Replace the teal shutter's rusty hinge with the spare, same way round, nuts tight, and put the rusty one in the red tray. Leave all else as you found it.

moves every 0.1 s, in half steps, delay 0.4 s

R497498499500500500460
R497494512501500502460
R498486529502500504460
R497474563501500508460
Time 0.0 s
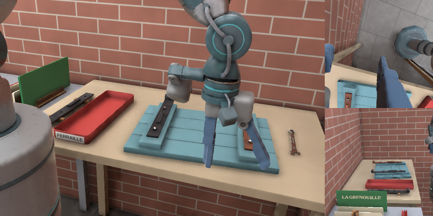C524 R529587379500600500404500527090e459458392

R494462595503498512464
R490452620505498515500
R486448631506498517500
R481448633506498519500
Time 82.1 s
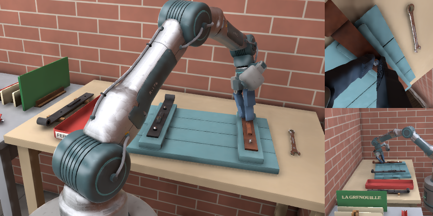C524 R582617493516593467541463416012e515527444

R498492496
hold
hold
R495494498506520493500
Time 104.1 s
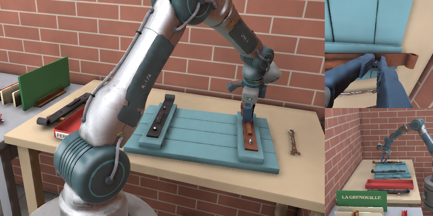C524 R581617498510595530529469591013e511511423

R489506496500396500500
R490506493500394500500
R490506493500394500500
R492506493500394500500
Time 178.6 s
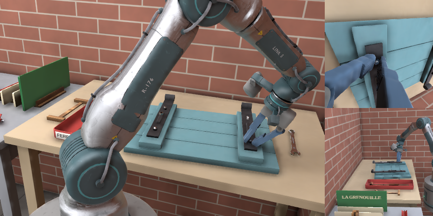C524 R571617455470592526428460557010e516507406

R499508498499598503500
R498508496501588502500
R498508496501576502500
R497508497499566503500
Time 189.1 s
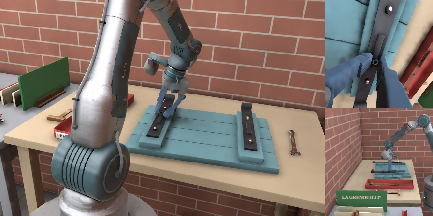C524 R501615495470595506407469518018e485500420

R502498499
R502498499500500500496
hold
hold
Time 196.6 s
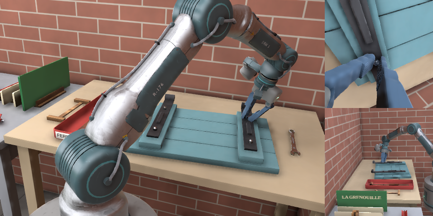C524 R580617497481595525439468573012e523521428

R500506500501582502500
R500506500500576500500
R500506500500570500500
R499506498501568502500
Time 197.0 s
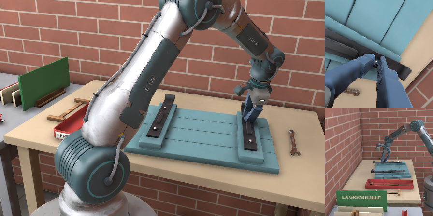C524 R581617498502595532503468595012e515513424

R499506498501566502500
R499506498500564500500
R499506498500564500500
R499506498500562500500
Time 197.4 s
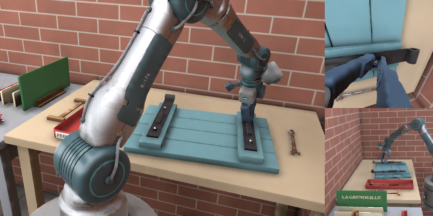C524 R582617497518595527551468580012e509510423

R499506498501552502500
R499506498501540502510
R500502500500524500505
R500496500
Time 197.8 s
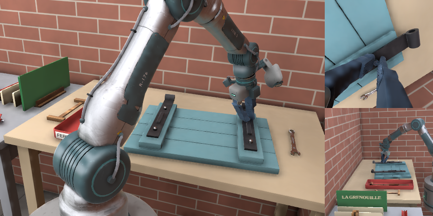C524 R583617497528595516581467548012e506509425

R497492499
R500484500
R499484498
hold
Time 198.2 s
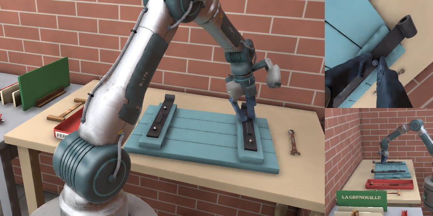C524 R583616496531595509591468527016e506510428

hold
hold
R498496501493478499500
R496492502481454497500
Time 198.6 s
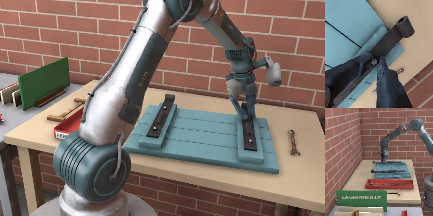C524 R584614497531595509591468527017e506510428

R495490502472428495500
R493488503465408496500
R493488503461398496500
R493490503462396497500
R489494500462396497500
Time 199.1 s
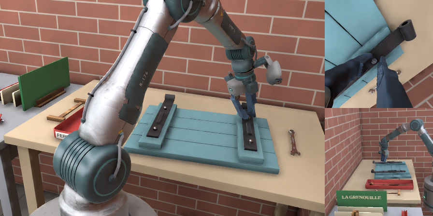C524 R584614497530595508585469543017e506510428

R488494499462396499500
R488496499463396501500
R491496495464396503500
R493498494462396504500
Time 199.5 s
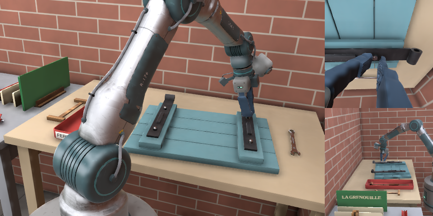C524 R582612498529596503533486593017e506511430

R492498493463396506500
R492500493463396506500
R493500490464396507500
R495498489465396509500
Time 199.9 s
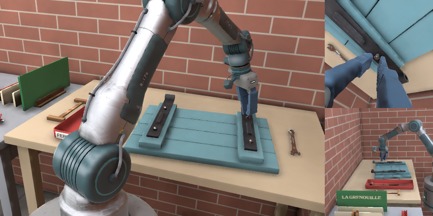C524 R581612498528596499459513590017e505512431

R498496490464396512500
R498494490464396512500
R499496492464396512500
R500496491466396513500
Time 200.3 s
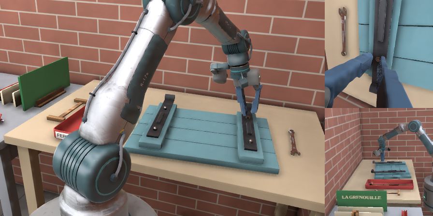C524 R580612496528596494409528530017e505512432

R503498492465396516500
R503498492466398517500
R505498496466398517500
R505500496466396517500
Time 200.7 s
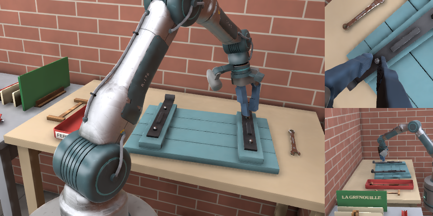C524 R580612494526596489414518452017e506513433

R505502498467396519500
R506504499468398521500
R504508500469400523500
R503506501473418519500
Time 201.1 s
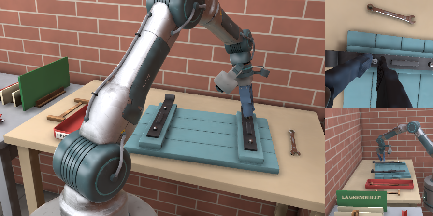C524 R581612493525596485471492405017e508515434

R501504502482440513500
R498504501490468507500
R497508499
R497508499
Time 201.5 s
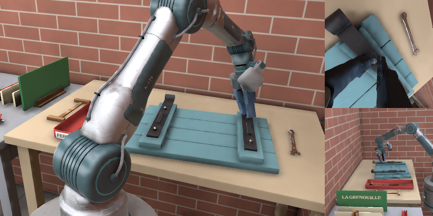C524 R582614493523595480546471416017e510518437

R496508500502500499494
R496506502
R496506500
R497506499
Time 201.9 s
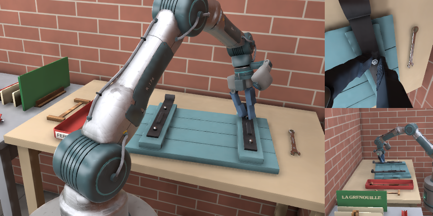C524 R583615494523595478569468435017e511520439

hold
hold
hold
hold
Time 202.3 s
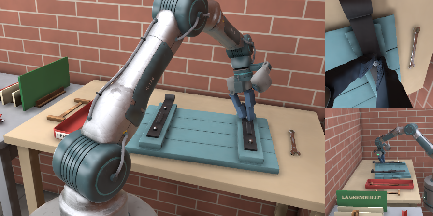C524 R583617494524595478569468435013e511520439

R497506497500522500500
R495506498500546500500
R492506497500574500500
R489506496500592500500
R490506498500602500500
R488506499502604499500
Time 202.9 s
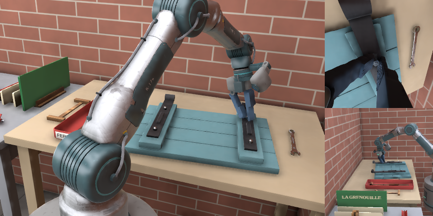C524 R582617494523595477565468432012e511521440

R489506500502604499500
R488506503501604502500
R489506505501606502500
R490504507500604500500
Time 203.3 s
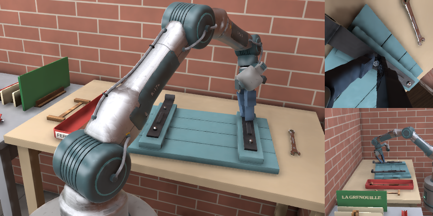C524 R581617493505594467514467407012e518529445

R492504506500604500500
R493504508500604500500
R495504509500604500500
R497504508500604500500
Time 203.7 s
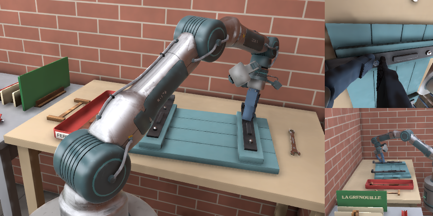C524 R579617493481594473446467422012e526537445

R497504508500604500500
R499504507500604500500
R501504506500604500500
R501504506500604500500
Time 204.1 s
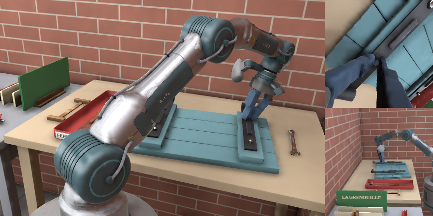C524 R578617495468594493408467480013e529534439

R502506505501604502500
R502506504501602502500
R503506503500600500500
R504506500500598500500
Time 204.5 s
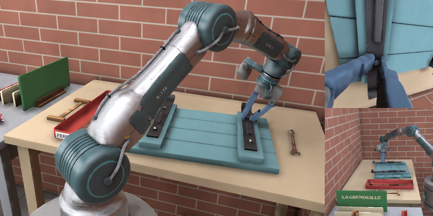C524 R579617497472594517419467548013e526525431

R504506500500592500500
R504506500500584500500
R502506499498576501500
R502506499498570501500
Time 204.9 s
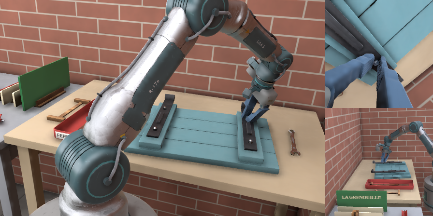C524 R580617498490594532472466590013e518515424

R501506497500566500500
R503506497500562500500
R502506495500560500500
R502506495498560501500
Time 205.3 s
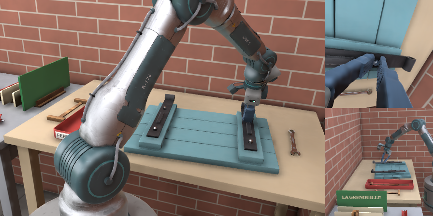C524 R582617498511594533530466589013e511510422

R502506495498560501500
R501506493500560500500
R501506493500550500500
R499506494500538500504
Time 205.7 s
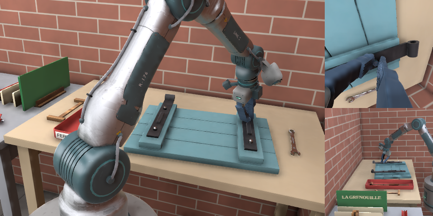C524 R582617497525594525566465567012e507509424

R500502496501522502500
R501496497
R501488497
R499484498
